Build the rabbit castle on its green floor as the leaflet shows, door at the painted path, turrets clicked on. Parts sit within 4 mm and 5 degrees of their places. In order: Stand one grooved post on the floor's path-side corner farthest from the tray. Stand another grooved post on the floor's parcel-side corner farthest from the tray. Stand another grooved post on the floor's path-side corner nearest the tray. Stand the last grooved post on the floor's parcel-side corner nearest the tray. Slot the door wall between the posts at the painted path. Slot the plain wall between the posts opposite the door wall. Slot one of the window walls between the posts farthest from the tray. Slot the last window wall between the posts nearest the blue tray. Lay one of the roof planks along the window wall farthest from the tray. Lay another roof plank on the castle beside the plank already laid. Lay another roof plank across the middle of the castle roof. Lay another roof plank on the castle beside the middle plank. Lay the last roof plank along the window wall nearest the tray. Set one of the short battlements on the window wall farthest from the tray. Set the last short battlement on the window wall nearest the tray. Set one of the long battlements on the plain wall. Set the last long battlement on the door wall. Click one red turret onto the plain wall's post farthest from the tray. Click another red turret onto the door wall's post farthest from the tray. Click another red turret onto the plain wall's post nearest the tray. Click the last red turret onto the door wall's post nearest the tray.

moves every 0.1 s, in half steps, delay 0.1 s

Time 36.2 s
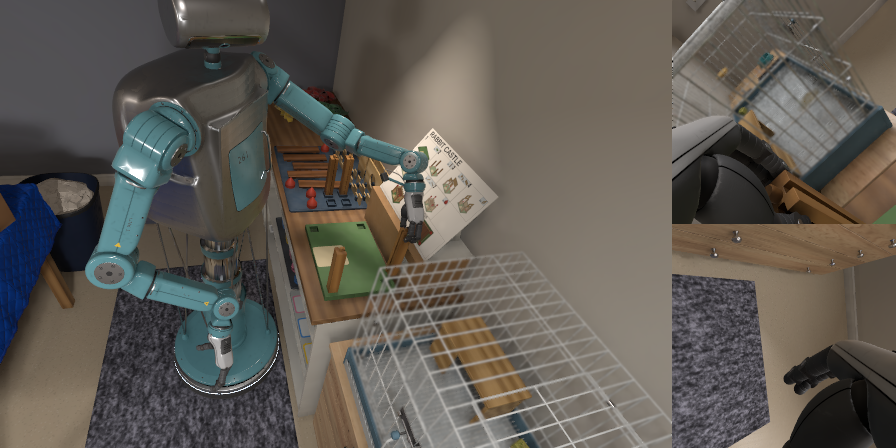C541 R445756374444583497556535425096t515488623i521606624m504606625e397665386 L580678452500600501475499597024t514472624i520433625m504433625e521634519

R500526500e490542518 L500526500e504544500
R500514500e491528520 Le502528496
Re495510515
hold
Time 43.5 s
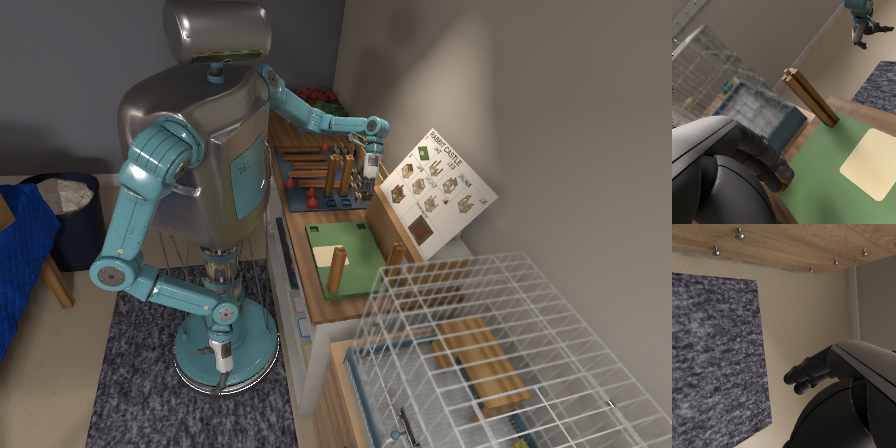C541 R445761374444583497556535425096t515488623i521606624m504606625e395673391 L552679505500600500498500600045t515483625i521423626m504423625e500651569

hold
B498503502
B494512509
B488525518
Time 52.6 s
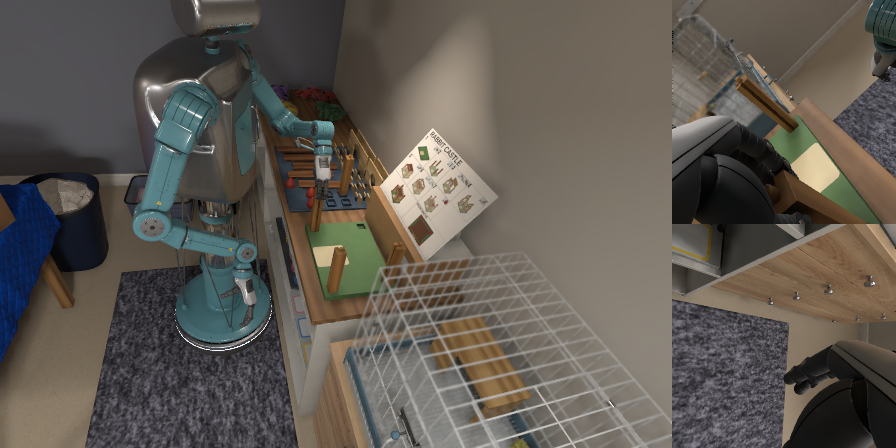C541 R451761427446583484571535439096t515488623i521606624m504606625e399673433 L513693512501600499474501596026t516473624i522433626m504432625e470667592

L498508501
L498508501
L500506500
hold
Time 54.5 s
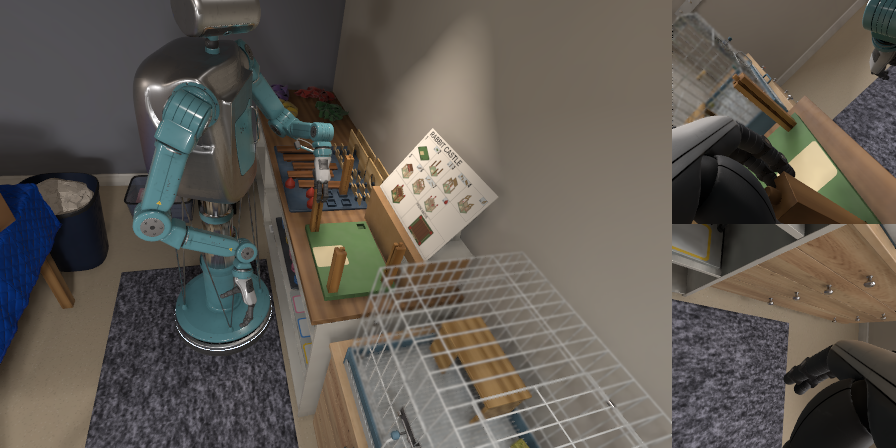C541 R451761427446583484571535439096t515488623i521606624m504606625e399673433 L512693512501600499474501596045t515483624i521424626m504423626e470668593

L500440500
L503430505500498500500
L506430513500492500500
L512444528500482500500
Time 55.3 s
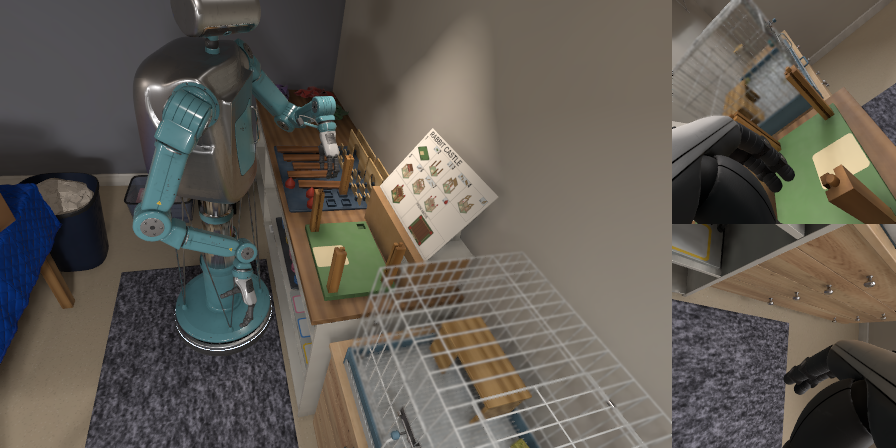C541 R452761427446583484571535439096t515488623i521606624m504606625e399673433 L518674524501600499450501587045t515483624i521423626m504423626e475663596

L537512583500448500500
L537512583501448502500
L537512583503446501500
L539510582502446499500
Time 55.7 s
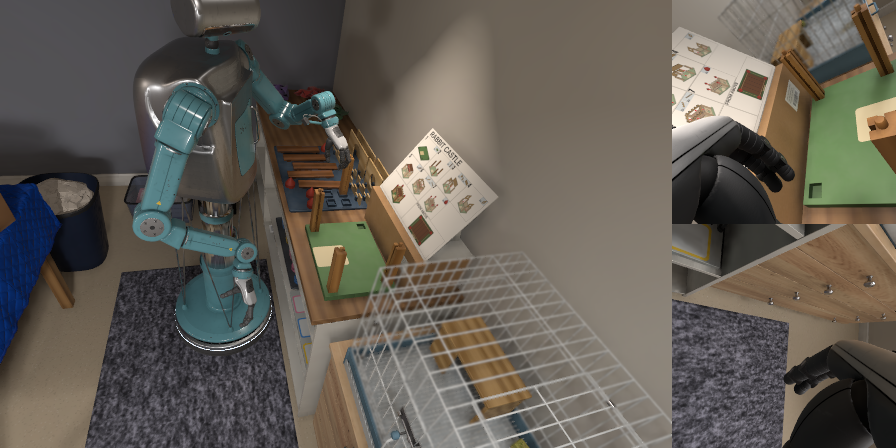C541 R451761427446583484571535439096t515488623i521606624m504606625e399673433 L526676542500600499420500561045t515483624i521423626m504423626e469665605

L537510583500446500500
L537512583501446502500
L537512583503448501500
L537512583502448499500
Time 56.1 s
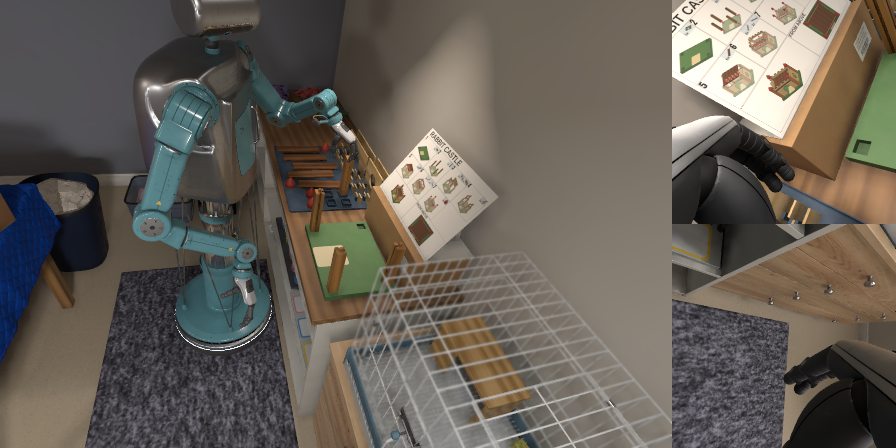C541 R451761427446583484571535439096t515488623i521606624m504606625e399673433 L534678560500600500403500524045t515483624i521423626m504423626e465665609

L537512583500448500500
L533514576500452500500
L528516565502458499500
L521514546502470499500
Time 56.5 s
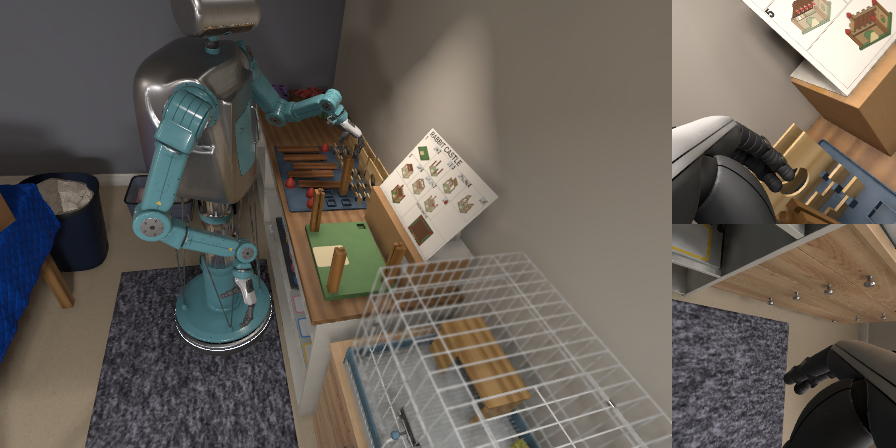C541 R451761427446583484571535439096t515488623i521606624m504606625e399673433 L541681577500600500401499487045t515483624i521423626m504423626e463665611

L513512529500482500500
L507506515500490500500
hold
hold
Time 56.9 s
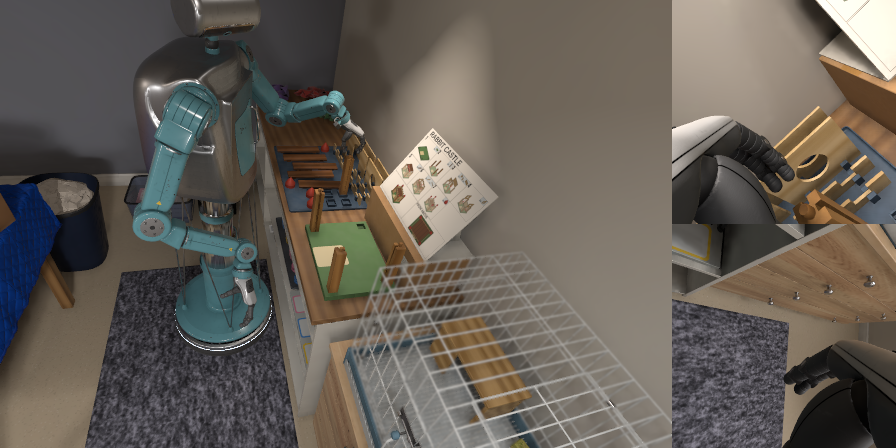C541 R451761427446583484571535439096t515488623i521606624m504606625e399673433 L544683583499600499403499475045t515483624i521423626m504423626e463666610

hold
hold
L502500499
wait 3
L499506498
L499516498502502499500
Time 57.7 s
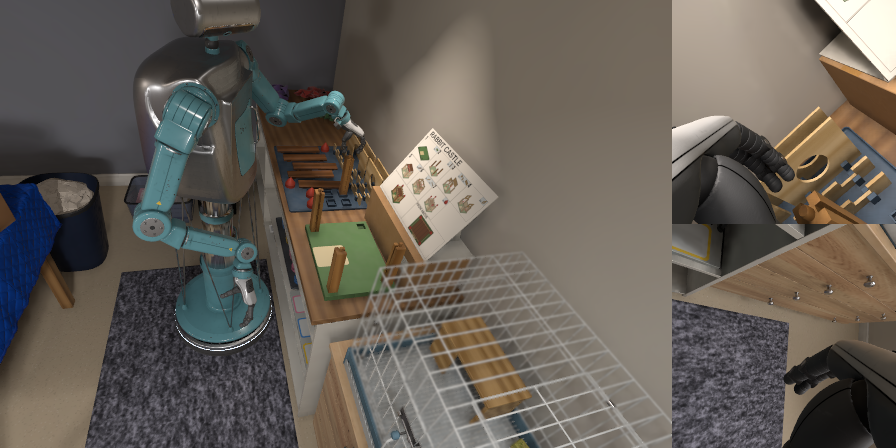C541 R451761427446583484571535439096t515488623i521606624m504606625e399673433 L544683583500600500403500475045t515483624i521423626m504423626e463666610

L500528500
L498538501
L499542498
L500540500
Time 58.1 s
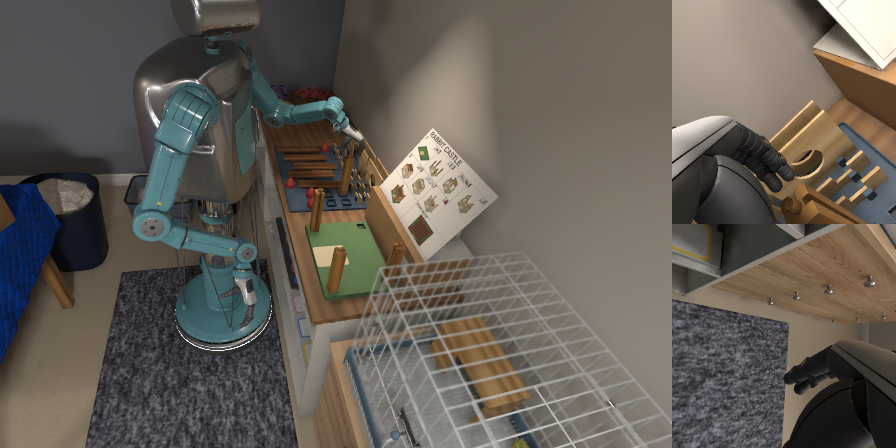C541 R451761427446583484571535439096t515488623i521606624m504606625e399673433 L544690583500600500403500476045t515483624i521423626m504423626e461667610

L500532500
L500522500
hold
L500504500
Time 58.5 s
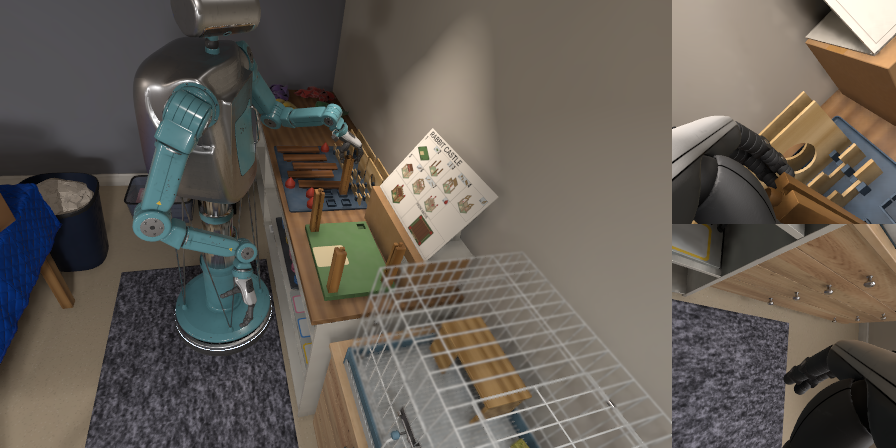C541 R451761427446583484571535439096t515488623i521606624m504606625e399673433 L544696582500600500403500476045t515483624i521423626m504423626e459668609

L500500500
hold
Lt500497500i500504500m500503500
Lt500492500i500510500m500509500
Lt500488500i500513500m500513500
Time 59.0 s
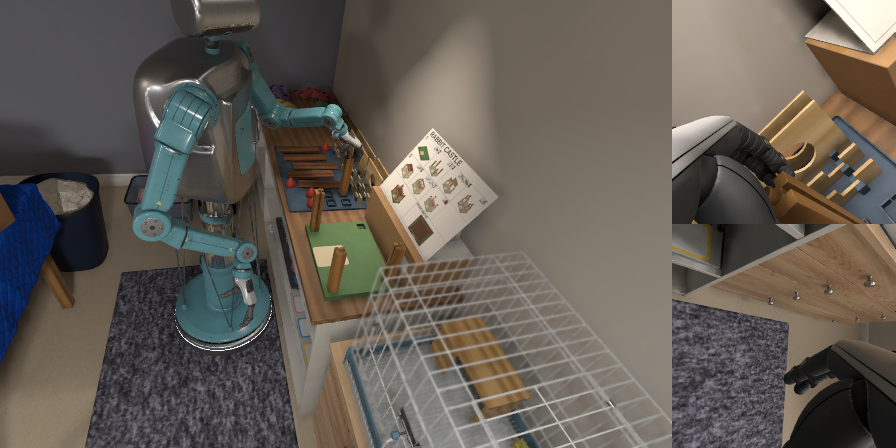C541 R451761427446583484571535439096t515488623i521606624m504606625e399673433 L544696582500600500403500476044t515483624i521424626m504424626e458669609

Lt500489500i500507499m500512499
Lt500494500i500505499m500506499
Lt501494498i500507498m500502498
Lt502480494i499515496m501506497
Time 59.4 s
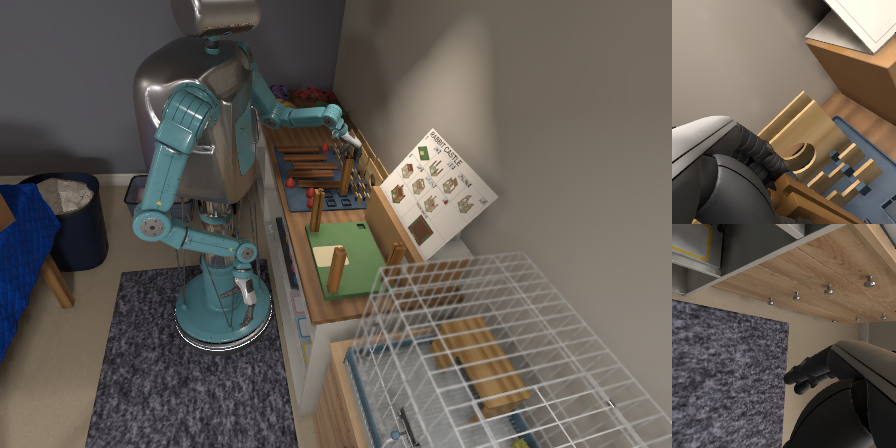C541 R451761427446583484571535439096t515488623i521606624m504606625e399673433 L544696582500600500403500476028t515477625i521434626m504433625e458669609

Lt503468488i499522492m501510496
Lt503465487i499523492m501511496
Li499524491m500512496
hold
Lt504466487
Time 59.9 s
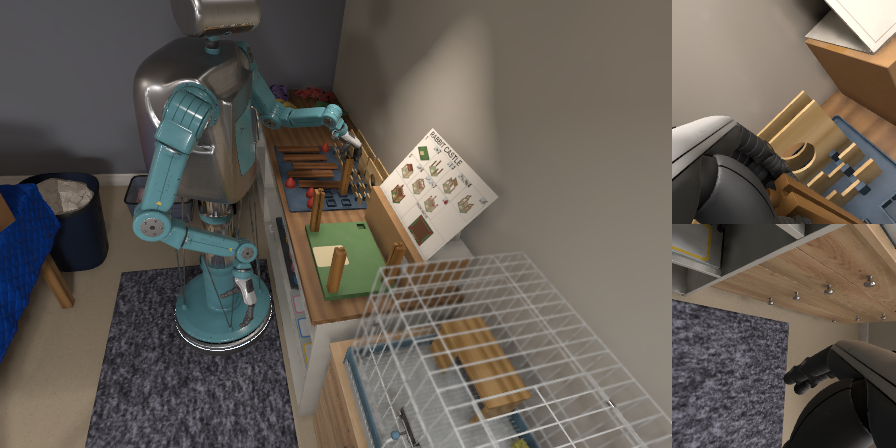C541 R452761427446583484571535439096t515488623i521606624m504606625e399673433 L544696583500600500403500476026t515475624i520435626m504434625e458669609

hold
L500498500
L500490500
L500478500
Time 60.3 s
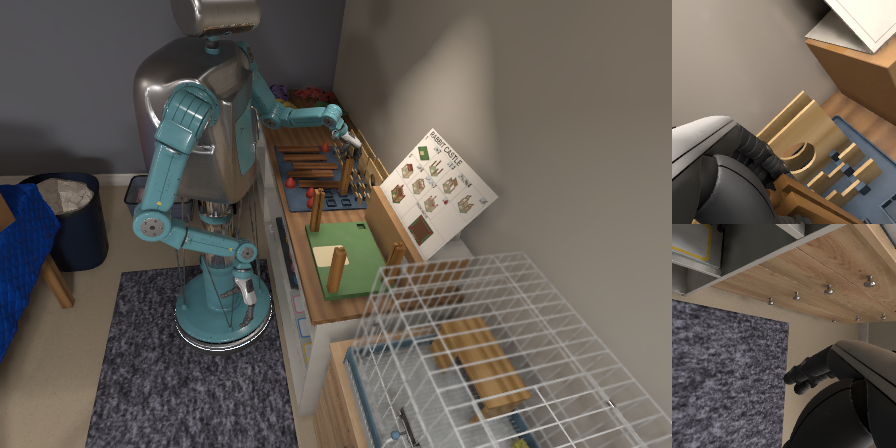C541 R452761427446583484571535439096t515488623i521606624m504606625e399673433 L544696582500600500403500476026t515475624i520435625m503434625e458669609

L500458500
L499442498
L502436492500506500500
L506442482500514500500
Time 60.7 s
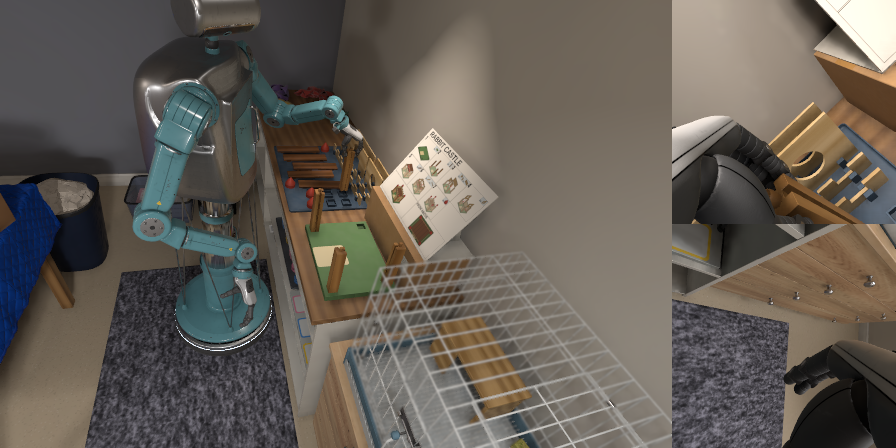C541 R451761427446583484571535439096t515488623i521606624m504606625e399673433 L544686582500600500403500476026t515475624i519435625m503434625e461667610

L510456470500524500500
L515474456500534500500
L516492443500544500500
L518504435500548500500
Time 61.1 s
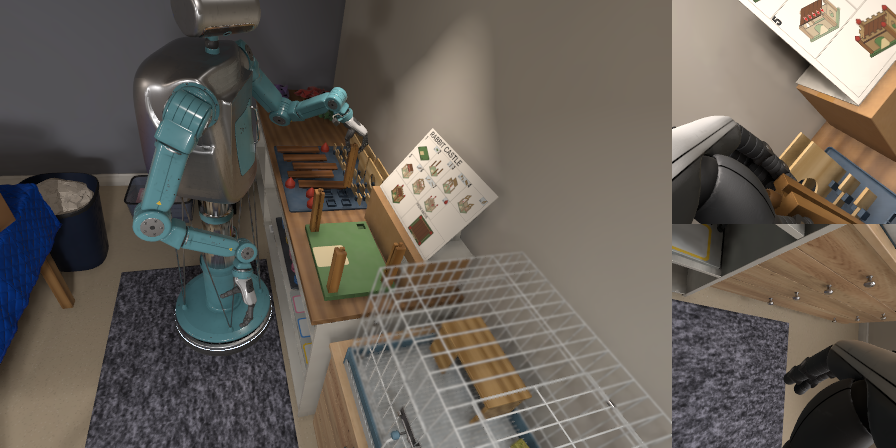C541 R451761427446583484571535439096t515488623i521606624m504606625e399673433 L547678575500600501400500497026t515475624i519435625m503434625e467664609

L520508434500550500500
L520508434500552500500
L519508432500552500500
L519508432498552501500
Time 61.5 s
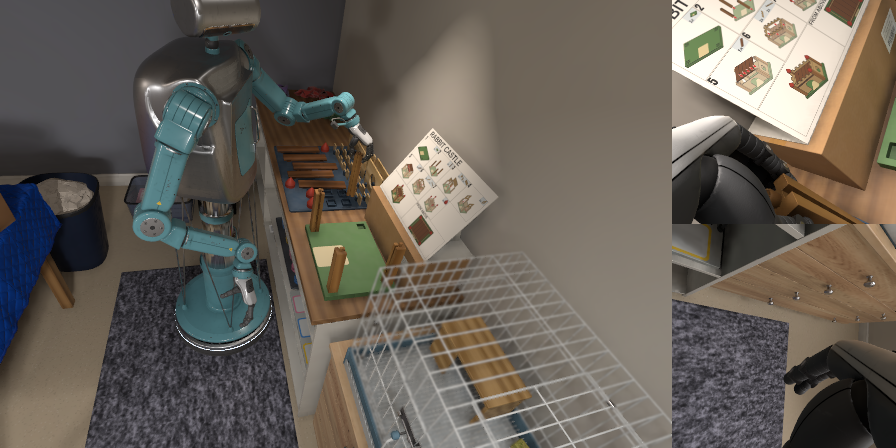C541 R452761427446583484571535439096t515488623i521606624m504606625e399673433 L551680560500600501406500534026t515475624i519435625m503434625e473661606

L520508434498552501500
L520508434499552498500t502466487
L518508435499552498500
L518508435500552500500
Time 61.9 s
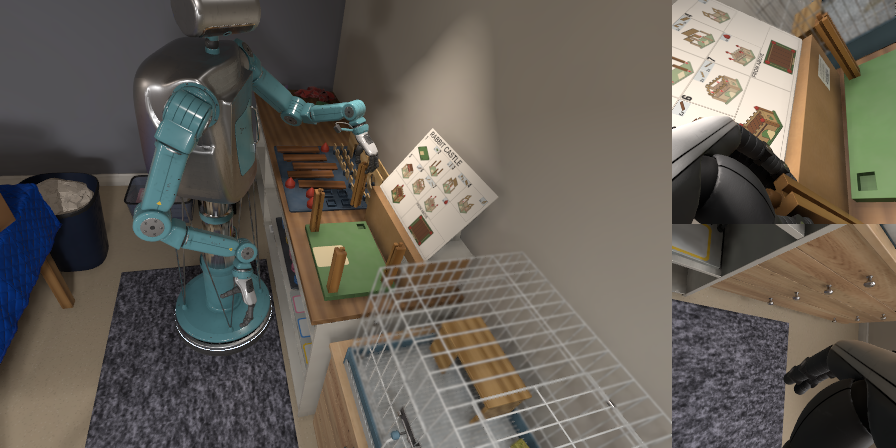C541 R452761427446583484571535439096t515488623i521606624m504606625e399673433 L555682545500600501427500568026t515475624i519435625m503434625e480657600

L520510434500550500500
L520512434500550500500
L517516440499546498500
L513518449499540498500
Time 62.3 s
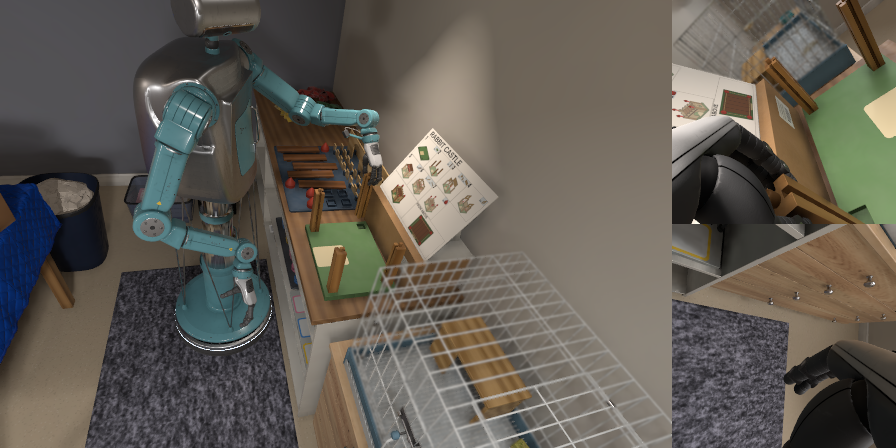C541 R452761427446583484571535439096t515488623i521606624m504606625e399673433 L559684531500600501457499590026t514475624i519435625m503434625e489650589

L510518463500528500500
L509514476500518500500
hold
L501502497
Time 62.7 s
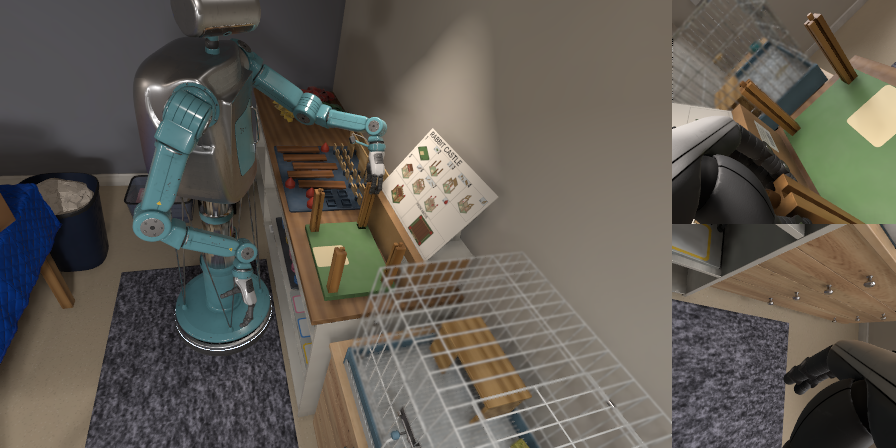C541 R452761427446583484571535439096t515488623i521606624m504606625e399673433 L561688524500600500475500597026t514475624i519435625m503434625e494643578

L501500502499500498500
hold
L500498500500500500500
hold
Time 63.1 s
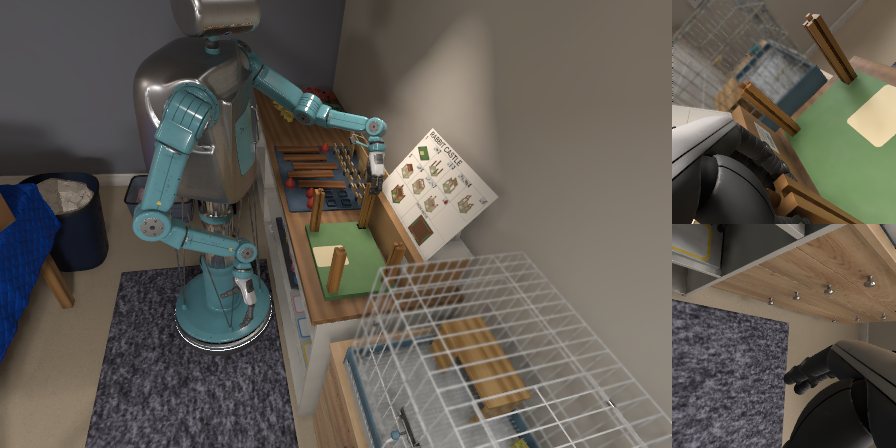C541 R452761427446583484571535439096t515488623i521606624m504606625e399673433 L561688524501600500475500597026t514475624i519435625m503434625e494643578

L497502499500502500500
L496506500
L498510501
L500510500
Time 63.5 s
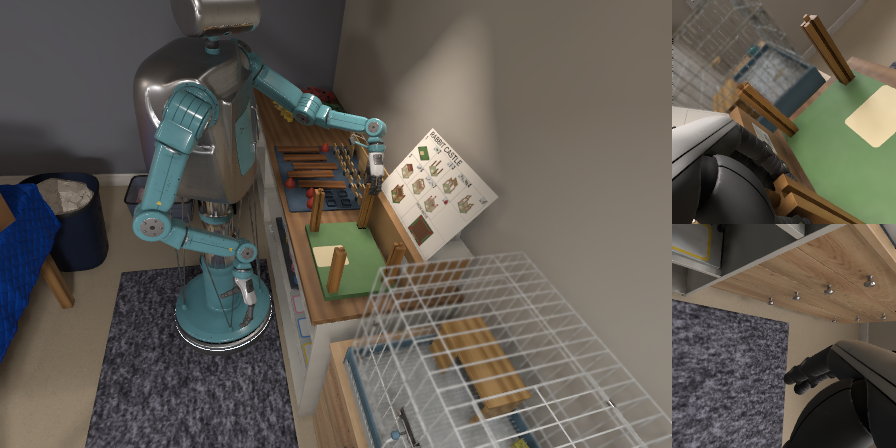C541 R451761427446583484571535439096t515488623i521606624m504606625e399673433 L561689524501600500476500597026t514475624i519435625m503434625e494644578

L500510500
L498510501
L500510500
L500508500
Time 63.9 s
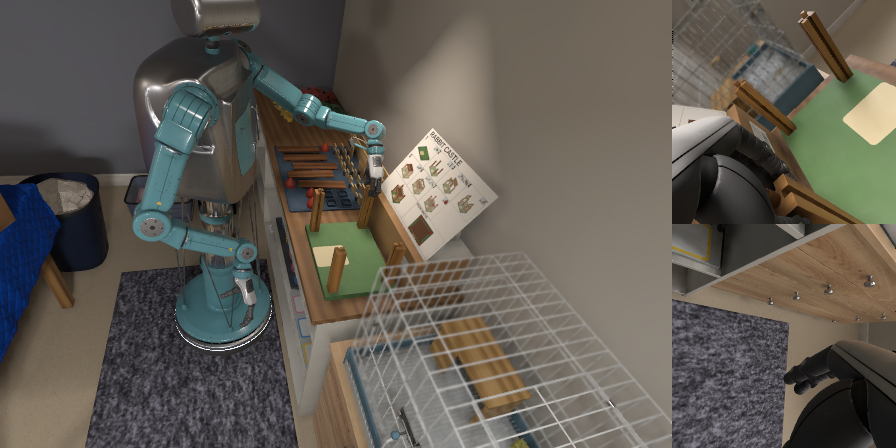C541 R452761427446583484571535439096t515488623i521606624m504606625e399673433 L561691524500600500476500597026t514475624i519435625m503434625e494644578

L500508500
L500510500
L500510500
L500508500
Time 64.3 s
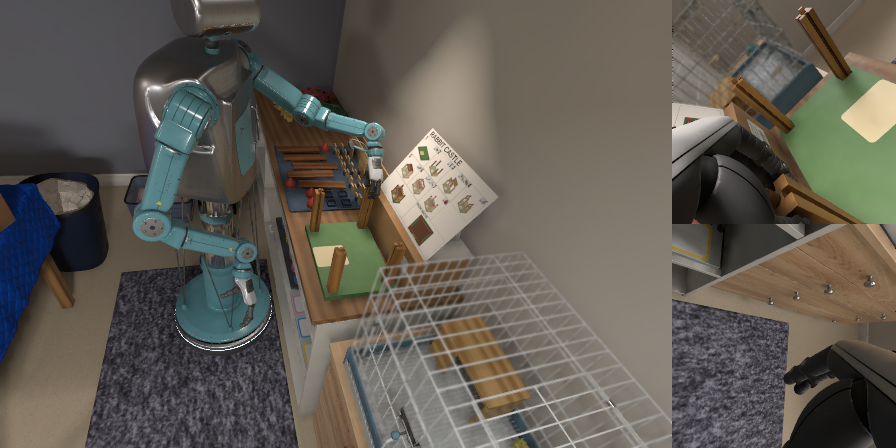C541 R452761427446583484571535439096t515488623i521606624m504606625e399673433 L561693524500600500476500597026t514475624i519435625m503434625e493645577

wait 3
L500502500t501482495i501512497m500506498
Lt499500500i500501500m500501500
Lt500501500i500499500m500499500
Lt500501500i499498500m500498500
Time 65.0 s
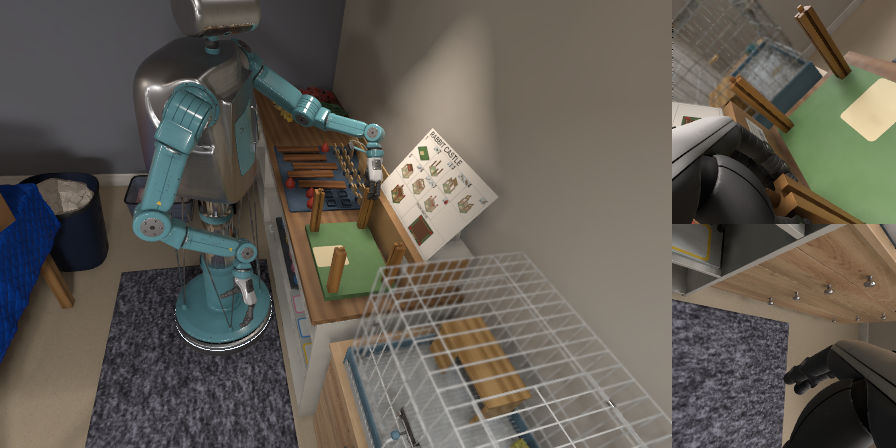C541 R451761427446583484571535439096t515488623i521606624m504606625e399673433 L561694524501600500476500597027t514476624i520434626m503433626e493645577

Lt500501500i499498500m500498500
Lt500502500i500497500m500497500
Lt501507499i500492499m500492499
Lt501506500i501492500
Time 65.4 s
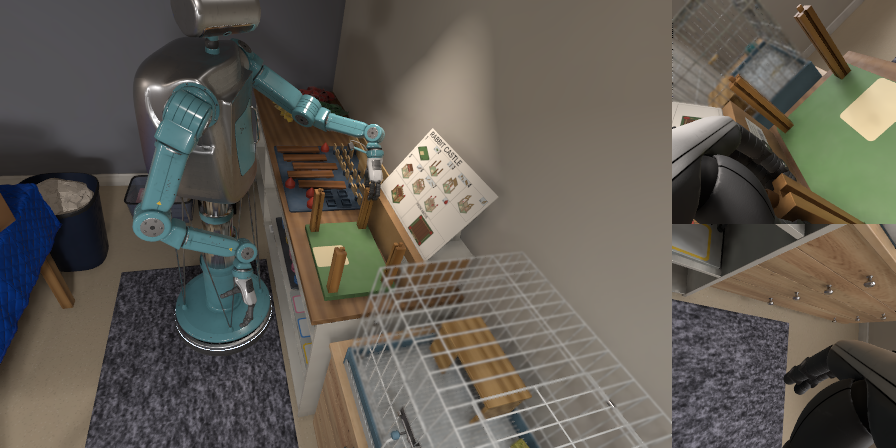C541 R452761427446583484571535439096t515488623i521606624m504606625e399673433 L561695524500600500476500597032t514478624i519431626m503431626e493645577

Lt501504500i501494500m501494500
hold
L500492500t501499500i501500500
L500482500
